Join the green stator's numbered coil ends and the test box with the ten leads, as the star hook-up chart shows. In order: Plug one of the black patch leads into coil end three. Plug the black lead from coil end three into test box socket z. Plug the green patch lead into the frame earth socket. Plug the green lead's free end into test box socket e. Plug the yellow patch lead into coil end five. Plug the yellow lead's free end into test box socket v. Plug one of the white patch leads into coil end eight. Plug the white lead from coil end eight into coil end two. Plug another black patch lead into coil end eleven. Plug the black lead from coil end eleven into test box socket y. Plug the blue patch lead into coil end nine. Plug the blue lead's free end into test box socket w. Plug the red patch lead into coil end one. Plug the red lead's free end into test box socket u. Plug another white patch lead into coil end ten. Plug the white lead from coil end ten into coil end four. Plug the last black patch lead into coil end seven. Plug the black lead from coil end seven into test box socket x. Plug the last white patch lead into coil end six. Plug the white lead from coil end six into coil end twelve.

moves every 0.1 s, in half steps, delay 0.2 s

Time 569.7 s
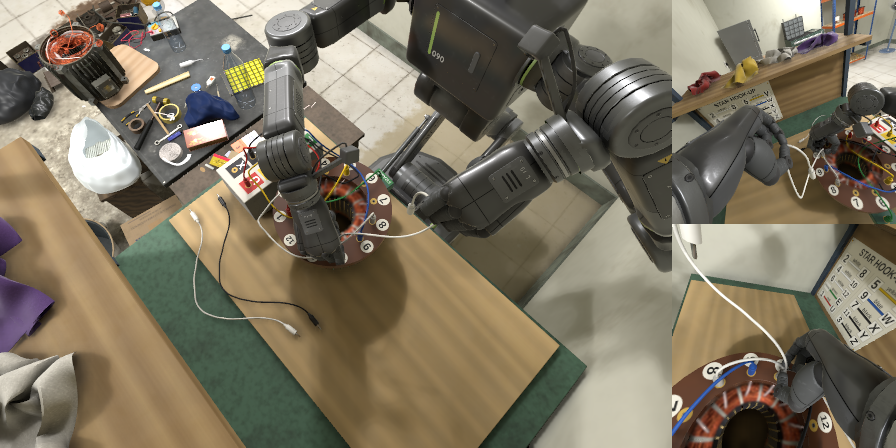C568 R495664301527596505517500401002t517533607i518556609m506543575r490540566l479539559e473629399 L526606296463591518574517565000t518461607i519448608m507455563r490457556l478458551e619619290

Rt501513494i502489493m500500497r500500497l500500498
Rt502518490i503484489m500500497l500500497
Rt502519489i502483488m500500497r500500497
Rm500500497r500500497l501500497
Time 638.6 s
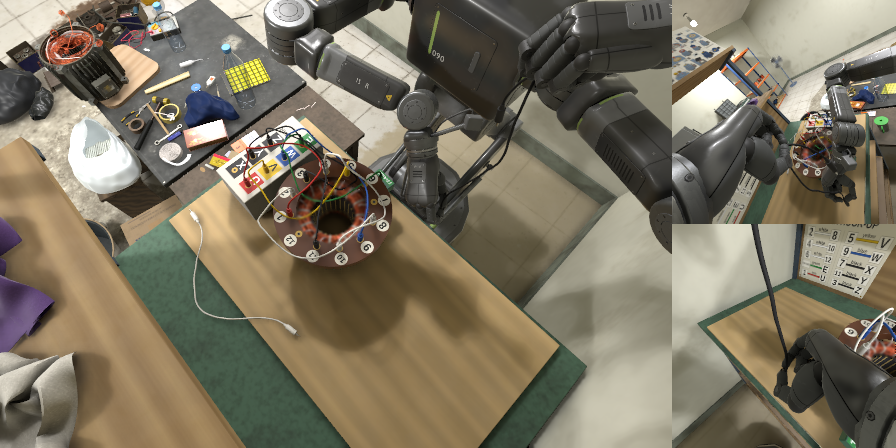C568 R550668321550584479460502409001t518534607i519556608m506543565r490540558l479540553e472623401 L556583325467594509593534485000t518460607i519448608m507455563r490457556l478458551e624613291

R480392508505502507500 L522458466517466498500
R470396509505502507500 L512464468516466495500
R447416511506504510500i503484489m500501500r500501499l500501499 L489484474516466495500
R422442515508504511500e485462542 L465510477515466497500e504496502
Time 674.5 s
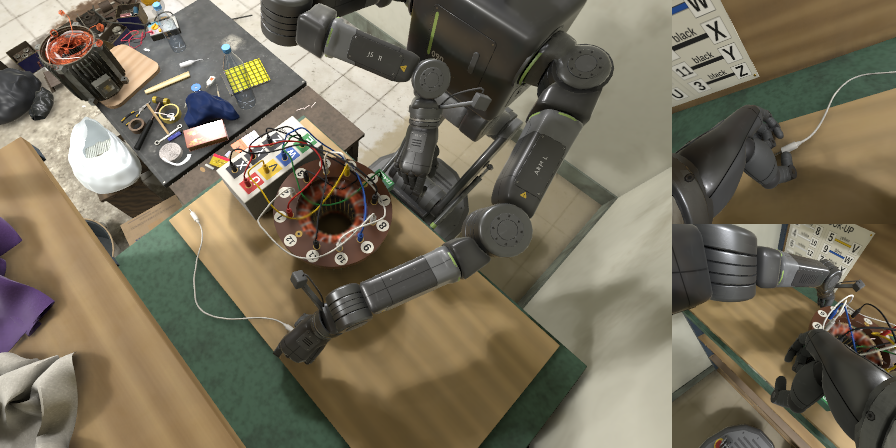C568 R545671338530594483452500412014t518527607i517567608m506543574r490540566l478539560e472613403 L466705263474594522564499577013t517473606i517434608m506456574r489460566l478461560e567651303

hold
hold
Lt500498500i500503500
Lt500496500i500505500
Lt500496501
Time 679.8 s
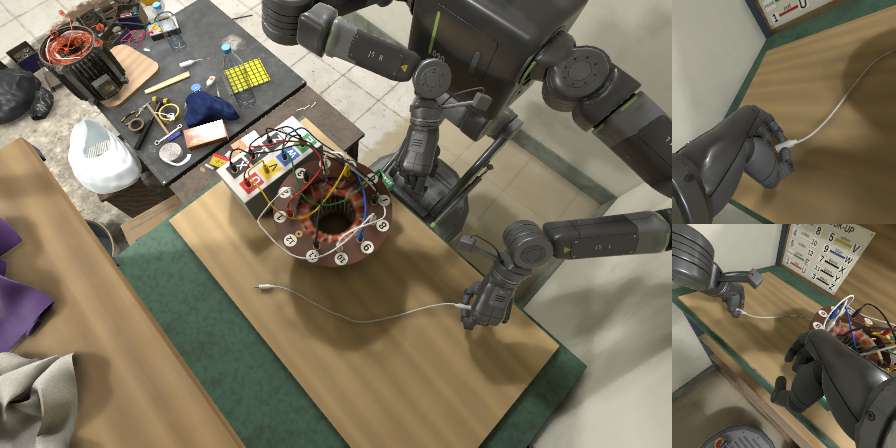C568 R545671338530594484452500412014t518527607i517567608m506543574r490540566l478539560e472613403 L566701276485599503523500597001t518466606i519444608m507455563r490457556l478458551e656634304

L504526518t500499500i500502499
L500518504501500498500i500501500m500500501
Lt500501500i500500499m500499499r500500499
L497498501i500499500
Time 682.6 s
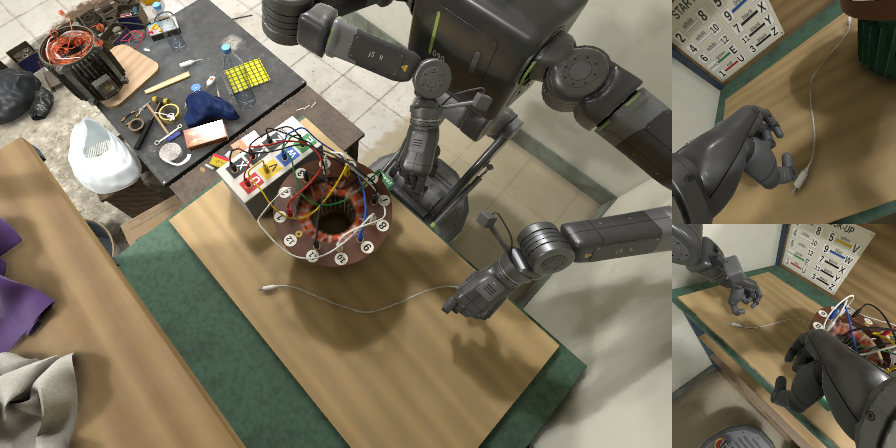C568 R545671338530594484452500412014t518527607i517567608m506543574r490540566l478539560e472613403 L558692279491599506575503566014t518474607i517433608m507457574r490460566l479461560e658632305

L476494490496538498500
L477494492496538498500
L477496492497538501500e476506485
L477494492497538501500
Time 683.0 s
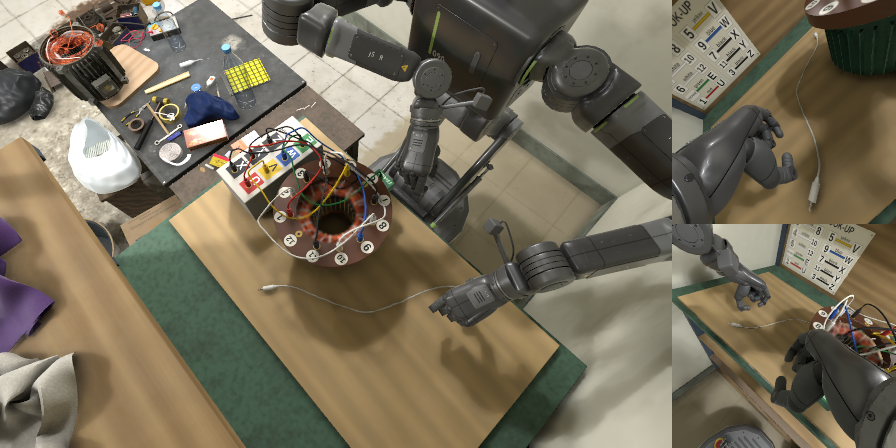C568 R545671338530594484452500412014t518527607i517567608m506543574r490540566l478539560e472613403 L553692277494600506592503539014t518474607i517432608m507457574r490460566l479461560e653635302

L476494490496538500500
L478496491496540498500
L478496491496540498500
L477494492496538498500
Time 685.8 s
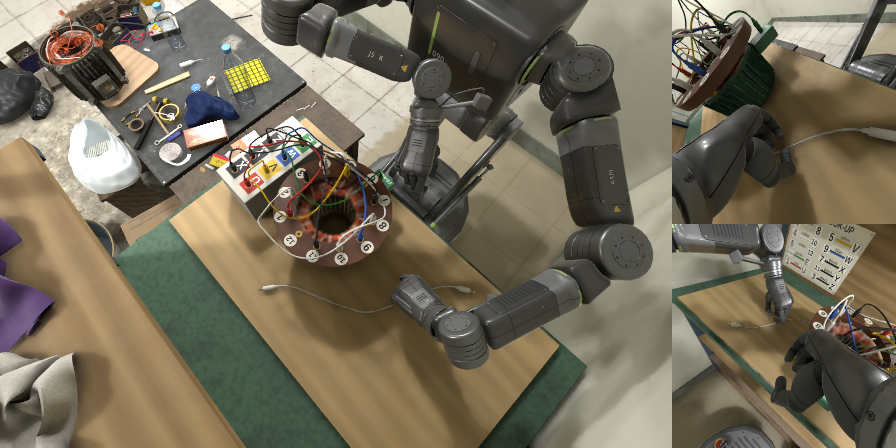C568 R545671338530594484452500412014t518527607i517567608m506543574r490540566l478539560e472613403 L536701280500600500549500413005t518467606i518438607m507457574r490460566l479460559e613649291

L501512503
hold
hold
Lt500495500i500504501
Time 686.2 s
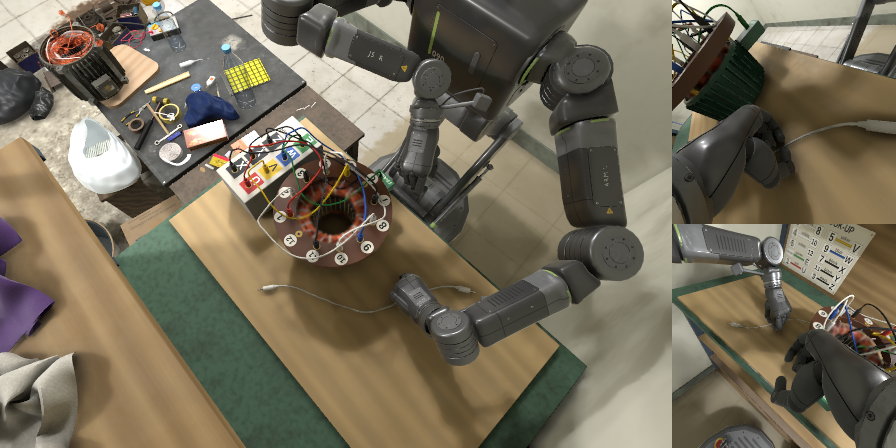C568 R545671338530594484452500412014t518527607i517567608m506543574r490540566l478539560e472613403 L537707281500600501545501411003t518467606i518440607m506457574r490460566l479461559e612651291

hold
Li500505500
L502500501i501505500
Lt500499500i501505500
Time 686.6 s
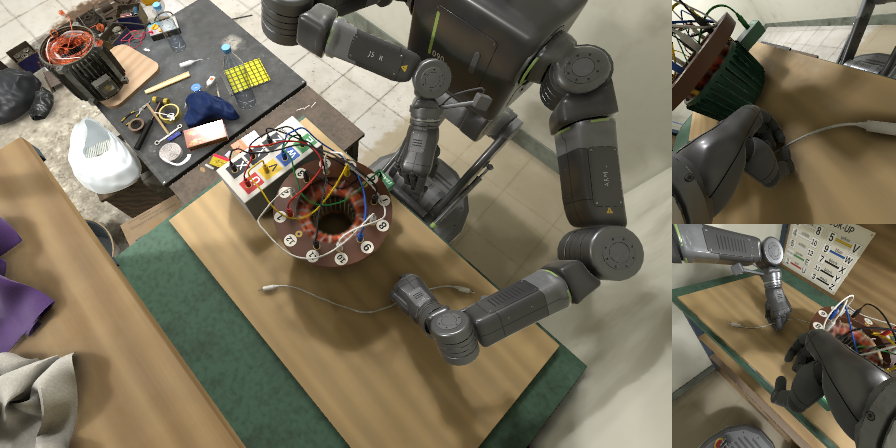C568 R545671338530594484452500412014t518527607i517567608m506543574r490540566l478539560e472613403 L536707281500600501545501411000t518464606i518442608m506457574r490460566l479461559e612651291

Lt500499500i501504500
Lt500498500i500503500
Lt500496500i500504499
Lt500496500i500504499
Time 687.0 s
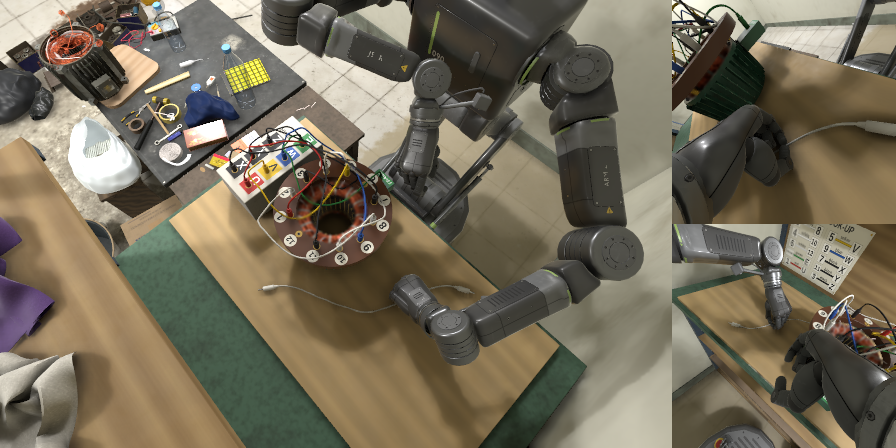C568 R545671338530594484452500412014t518527607i517567608m506543574r490540566l478539560e472613403 L537707281500600501545501411000t518462606i520448608m506457574r490460566l479461559e612651291

L499500502t500498500i500502500
Lt501494496i502506496m500500499r500500499
Lt502487492i503512492m500500497r500500497l501500498
Lt502482488i503517488
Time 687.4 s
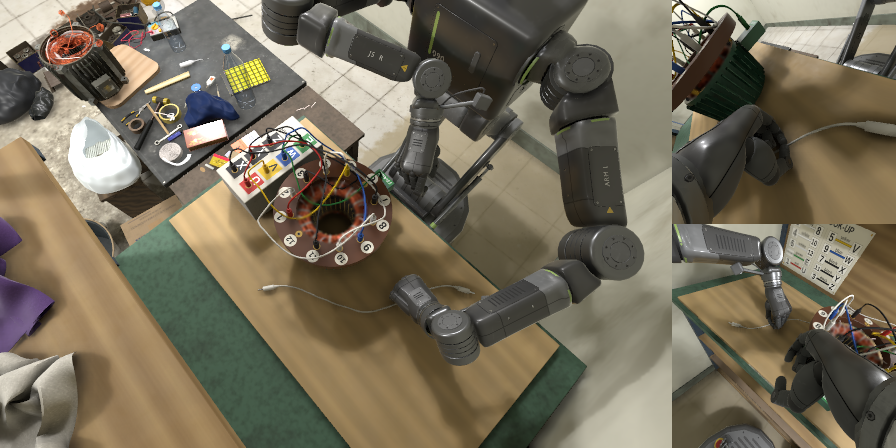C568 R545671338530594484452500412014t518527607i517567608m506543574r490540566l478539560e472613403 L537707281500600501545501411000t517461607i519448608m506457574r490460566l479461559e612651291

Lm500500497r500500497l501499497
L501490503m500500497r500500497
L501472503m500500497l501500497
L499454502m500500497r500500497l500500498
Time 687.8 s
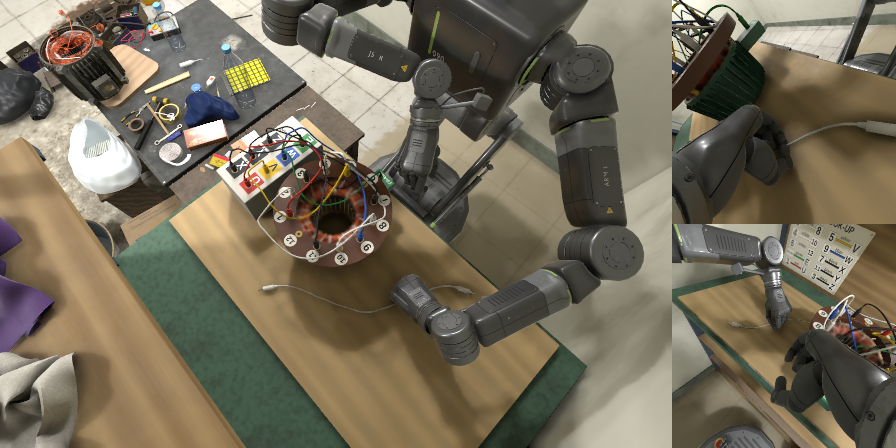C568 R545671338530594484452500412014t518527607i517567608m506543574r490540566l478539560e472613403 L537706281500600501545500411000t518461607i519449608m507457570r490460562l479460556e612651291

L498446504i504516487m500500497l500500498e505476496
L501456503m500500497r500499497l500500498
L501476503m500500497l500499498
Lr500499498l500499498
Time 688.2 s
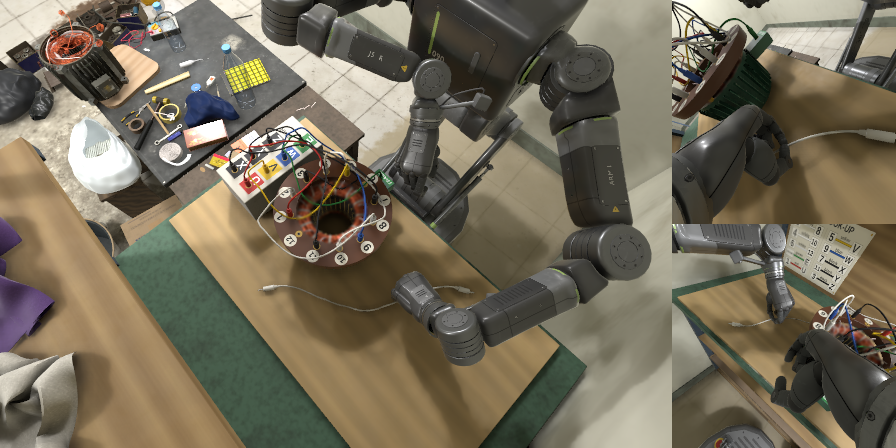C568 R545671338530594484452500412014t518527607i517567608m506543574r490540566l478539560e472613403 L536698281500600500545500411000t518461607i519449608m507457566r490460560l479460554e613648291

Lm500499498r500499498
Ll500499499
Lm500499499r500499499l500499499
L501496503
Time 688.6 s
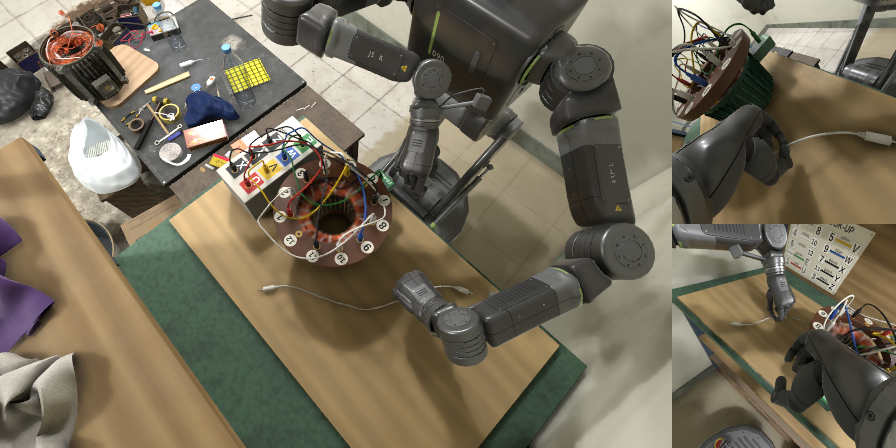C568 R545671338530594484452500412014t518527607i517567608m506543574r490540566l478539560e472613403 L537697281500600500545500411000t518461607i519449608m507456563r490459557l478459552e613647290

L510480489501490503500r499499499
L521460473505478507500r499499499
L530444459508468511500
R501498503 L533438454509464514500
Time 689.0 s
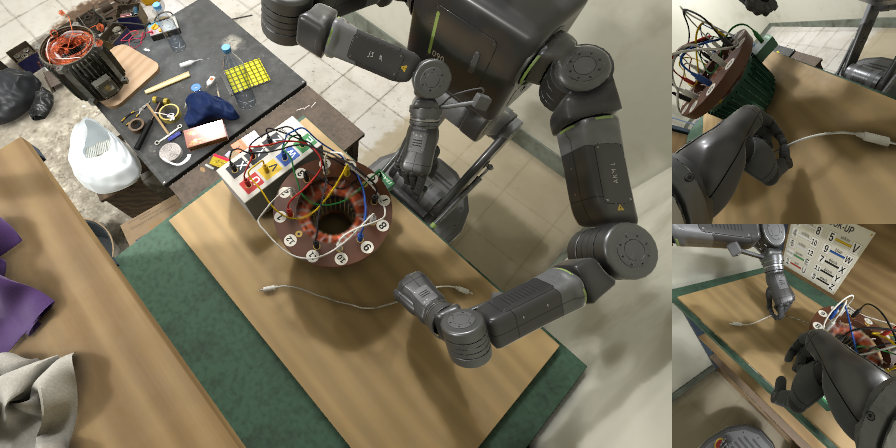C568 R545671338530594484452500412014t518527607i517567608m506543574r490540566l478539560e472613403 L538695280499600501549501413000t518461607i519449608m507455563r490458556l478458551e614647290

L533434454509462514500
L533434459510464512500
L533430463510464512500
L533428472510464512500
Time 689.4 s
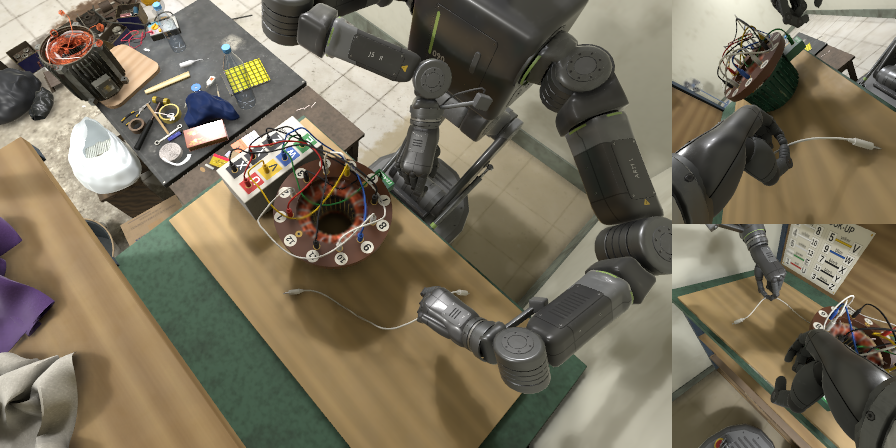C568 R545671338530594484452500412014t518527607i517567608m506543574r490540566l478539560e472613403 L544683270489599506569512428000t518461607i519449608m507455563r490457556l478458551e624643291

L534418486510462512500e566468516
L534410504510462512500
L531402527508466511500
L529402549506472510500
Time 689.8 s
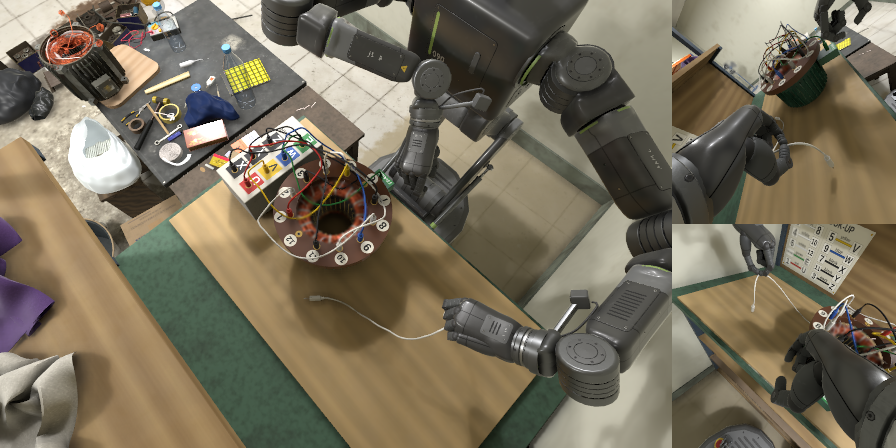C568 R545671338530594484452500412014t518527607i517567608m506543574r490540566l478539560e472613403 L550668265479597509583523449000t518461607i519449608m507455563r490457556l478458551e635638293

L524404567507476508500
L518412577505480507500
L513422588505484507500
L509432595504486505500
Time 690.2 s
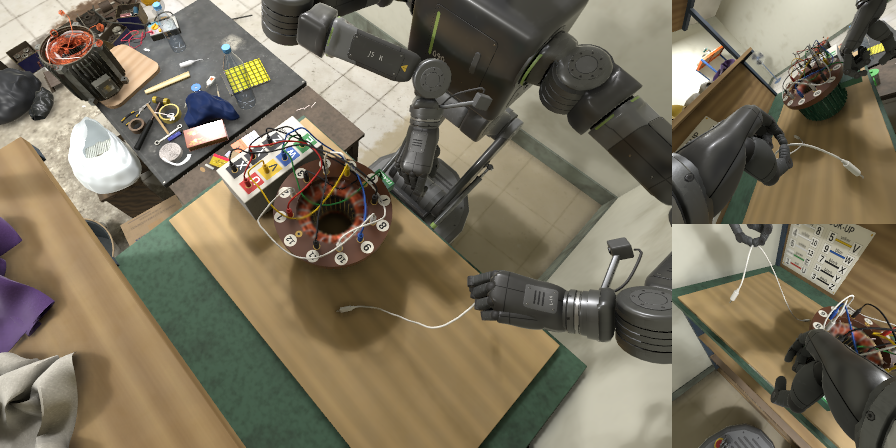C568 R545671338530594484452500412014t518527607i517567608m506543574r490540566l478539560e472613403 L556648275471595508590530468000t518461607i519449608m507455563r490457556l478458551e650632300

L503444606505490503500
L499458610504494502500
L494470614502496501500
L491478613
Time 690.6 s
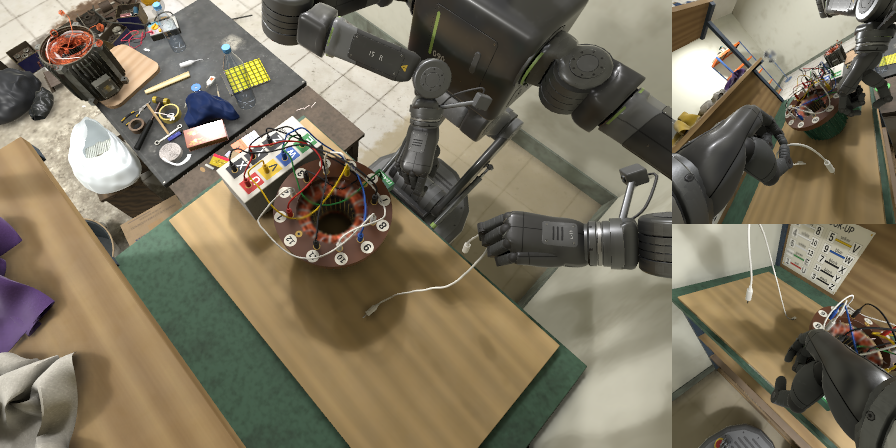C568 R545671338530594484452500412014t518527607i517567608m506543574r490540566l478539560e472614403 L557636295467594508591534477000t518461607i519449608m507455563r490457556l478458551e660627307

L489480612
L490478605
L491466581
L493454553
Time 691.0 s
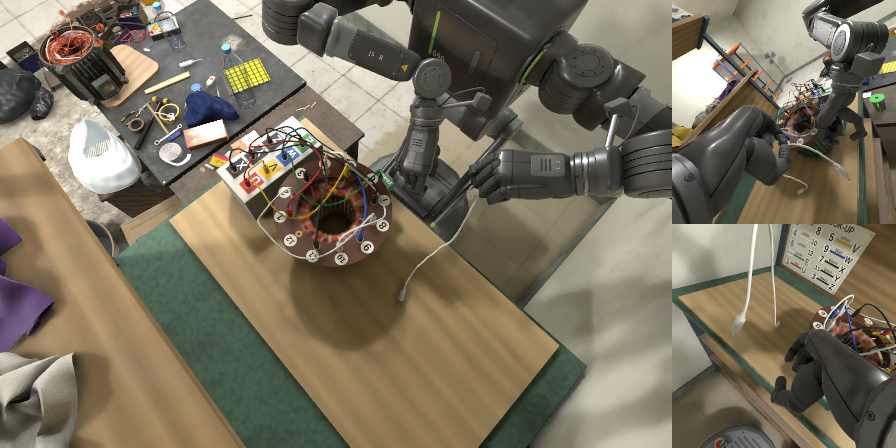C568 R545671338530594484452500412014t518527607i517567608m506543574r490540566l478539560e472614403 L555631320467594507592534478000t518461607i519449608m507455563r490457556l478458551e662626309

L496450525
L497452510
L499458502
L499464502e480496487
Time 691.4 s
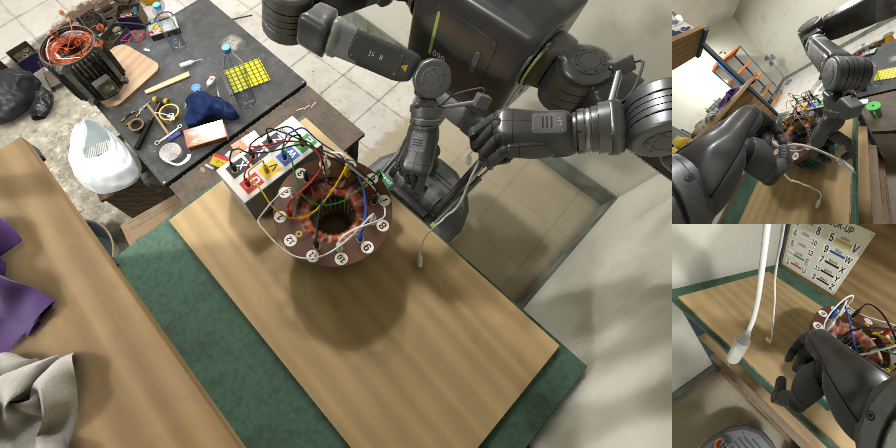C568 R545671338530594484452500412014t518527607i517567608m506543574r490540566l478539560e472613403 L555623327467594507592534478000t518461607i519449608m507455563r490457556l478458551e657627304

L499468502e486492488
L498468504
L498470504
L497468501
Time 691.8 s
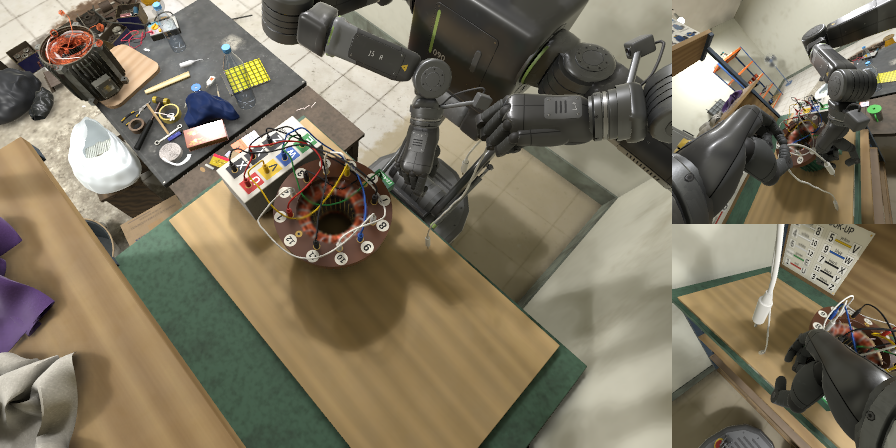C568 R545671338530594484452500412014t518527607i517567608m506543574r490540566l478539560e472613403 L555615327467594508592534478000t518461607i519449608m507455563r490457556l478458551e650626300

L497456501
L499438502
Re501498498 L498420504e444470477
L498410504
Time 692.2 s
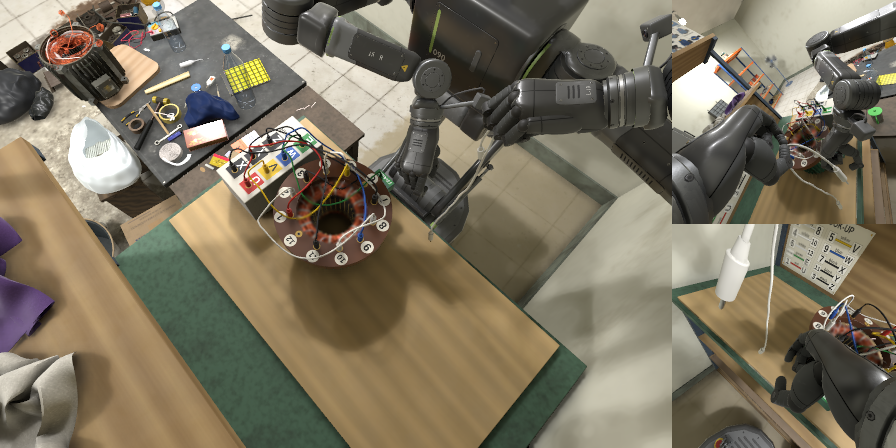C568 R545671338530594484452500412014t518527607i517567608m506543574r490540566l478539560e472613403 L555606327467594508592534478000t518461607i519449608m507455563r490457556l478458551e642624296

L498410504
L500420504
L500450504
hold
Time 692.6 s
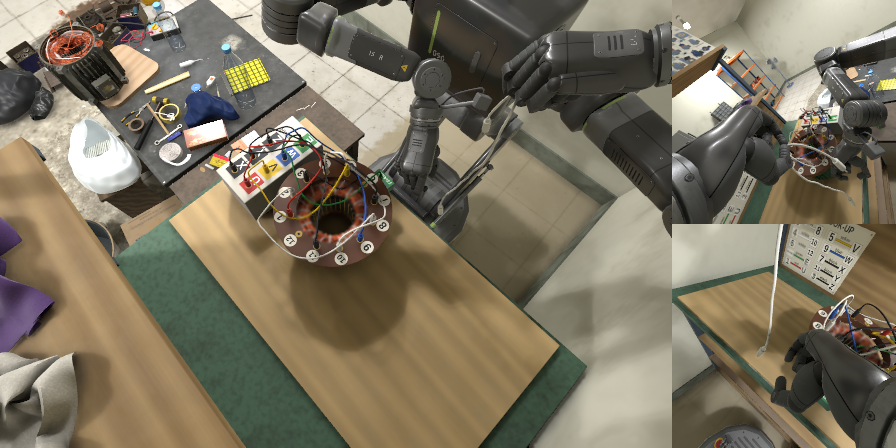C568 R545671338530594484452500412014t518527607i517567608m506543574r490540566l478539560e472613403 L554591327467594508592534478000t518461607i519449608m507455563r490457556l478458551e632617293

L499496502
hold
hold
hold
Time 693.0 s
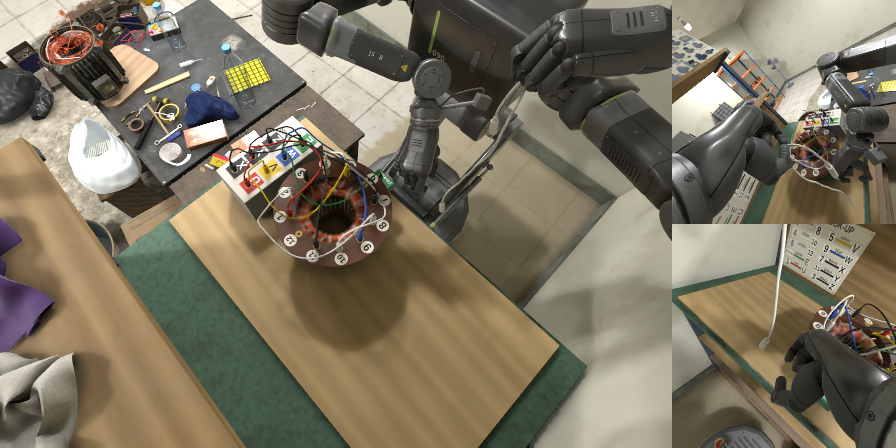C568 R545671338530594484452500412014t518527607i517567608m506543574r490540566l478539560e472613403 L554587327467594508592534478000t518461607i519449608m507455563r490457556l478458551e628613292

hold
L498498504
hold
hold
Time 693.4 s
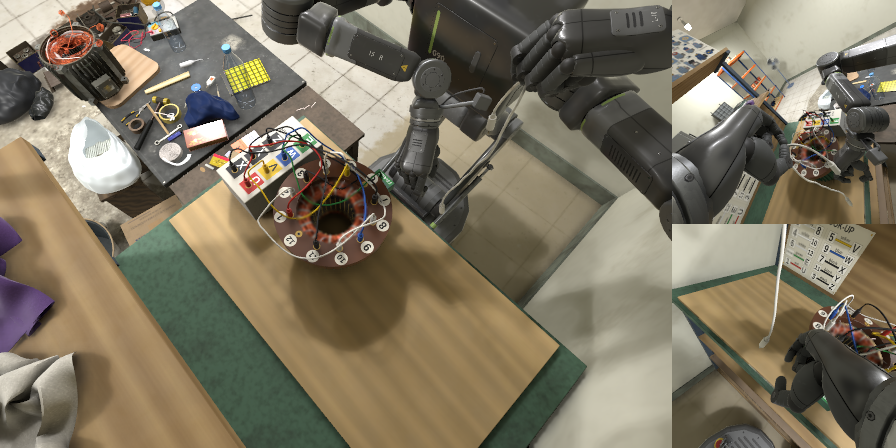C568 R545671338530594484452500412014t518527607i517567608m506543574r490540566l478539560e472613403 L554587327467594508592534478000t518461607i519449608m507455563r490457556l478458551e628613292

hold
hold
hold
R494502481493494492500
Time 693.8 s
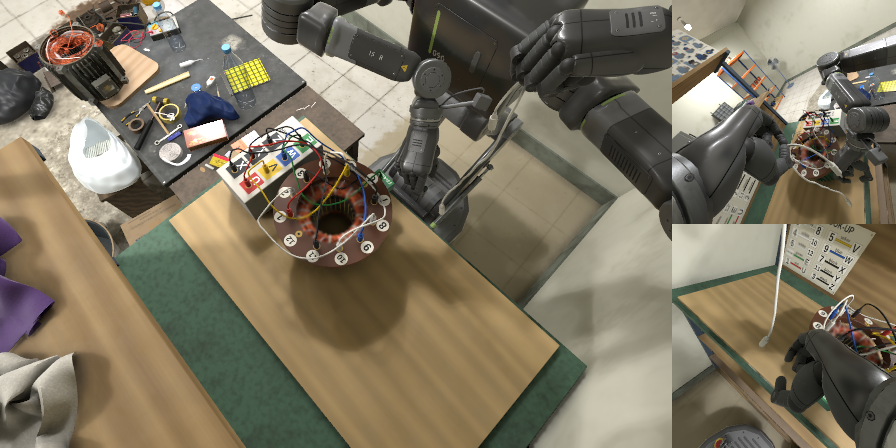C568 R545671338530594484452500412014t518527607i517567608m506543574r490540566l478539560e472613403 L554587327467594508592534478000t518461607i519449608m507455563r490457556l478458551e628613292

R490506459488490485500
R486510450485488481500
R487508455486488484500
R492506473489494490500
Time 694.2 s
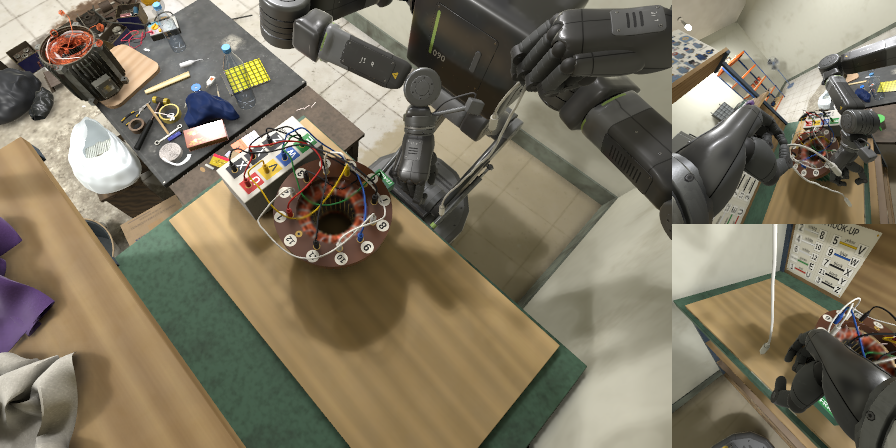C568 R544672331539590480457498410014t518527607i517567608m506543574r490540566l478539560e469619405 L554587327467594508592534478000t518461607i519449608m507455563r490457556l478458551e628613292

R498500490496498495500
R502498501
hold
hold
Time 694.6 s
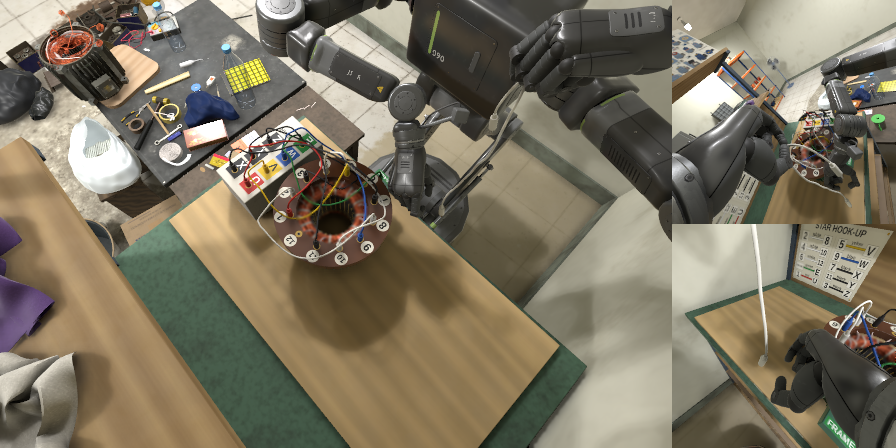C568 R544673327544587478460496408014t518527607i517567608m506543574r490540566l478539560e468623406 L554587327467594508592534478000t518461607i519449608m507455563r490457556l478458551e628613292

hold
R515496490491500500500e510504485
R530492477485500499500t500501500i500499500
R540490476488500498500
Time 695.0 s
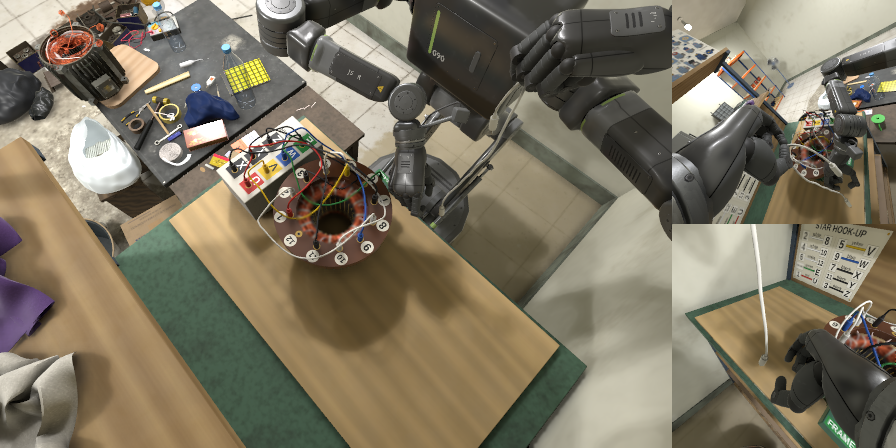C568 R544673326544587476460495409014t518527607i517567608m506543574r490540566l478539560e468623406 L554587327467594508592534478000t518461607i519449608m507455563r490457556l478458551e628613292

R534490482494500499500 L501498503
R520494492
hold
hold
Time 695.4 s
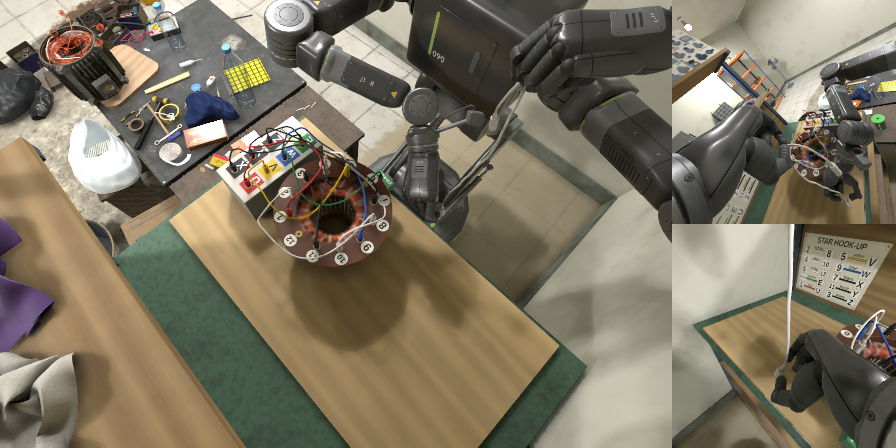C568 R551672322544585471460490409013t518528607i517567608m506543574r490540566l478539560e472626400 L554587327467594508592534478000t518461607i519449608m507455563r490457556l478458551e627613292

hold
hold
R502496501
Rt500503499i501496499m500500499r500500499l500500499
R502496501t500501500i501497500m500501500r501500500l501500500
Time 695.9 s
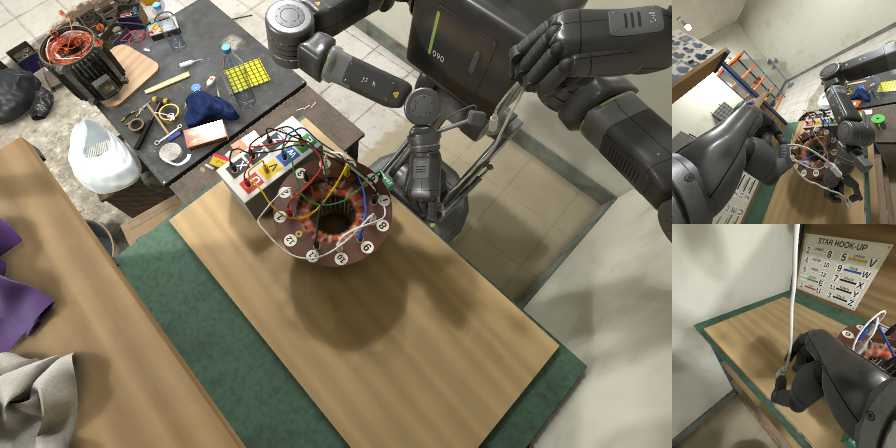C568 R551672322544585471460490409013t518528607i517567608m506543574r490540566l478539560e472626400 L554587327467594508592534478000t518461607i519449608m507455563r490457556l478458551e627613292

Rt500504500i501495500m500500501r501500500
Ri500495500m500500501r500500501
Rt500503500i500495500r499500500
Rt500503500i500495500
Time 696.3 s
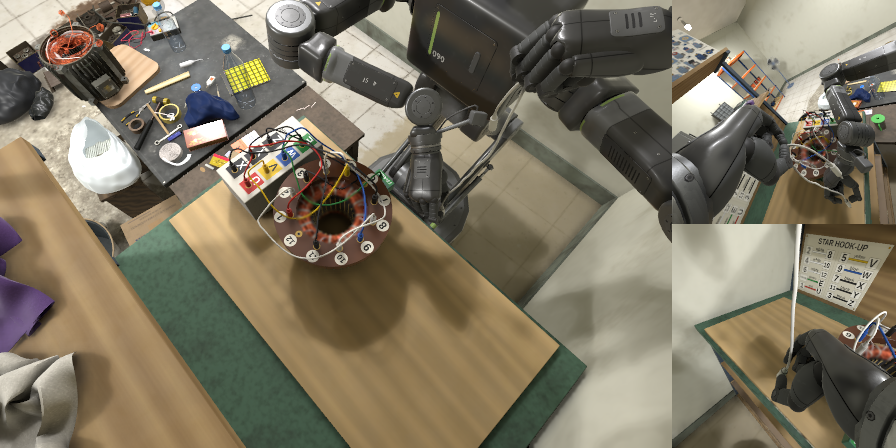C568 R551671322544585471460490409009t518529606i518563608m506544574r491540566l479539559e473625400 L554587327467594508592534478000t518461607i519449608m507455563r490457556l478458551e627613292

Ri501495500
Rt500503500i501495500
Rt500503500i501495500
Rt500503497i500496497m500500499r500500499
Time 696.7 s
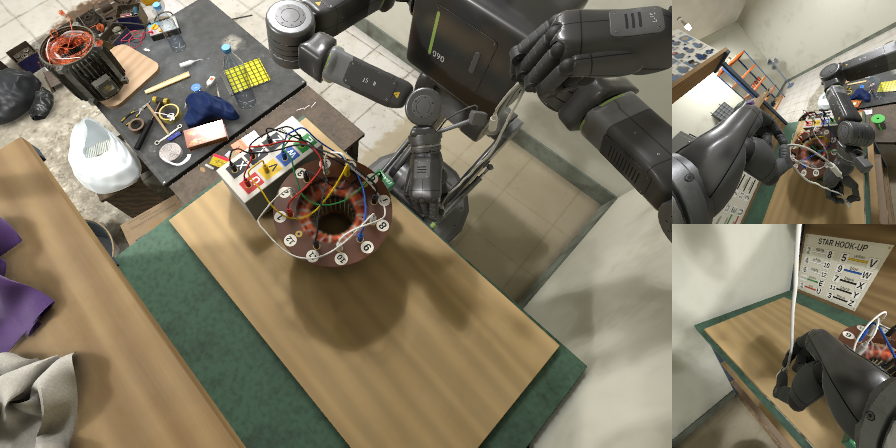C568 R551671322544585471460490409001t518534607i519557608m506543575r490540566l479539560e473625400 L554587327467594508592534478000t518461607i519449608m507455563r490457556l478458551e627613292

Rt501510494i502490493m500500497r500500497l500500498
Rt502516490i503485489l500500497
Rt502517490i503485489m500500497r500500497l501500497
Rt502518490i502483489m500500497r500500497l501501497
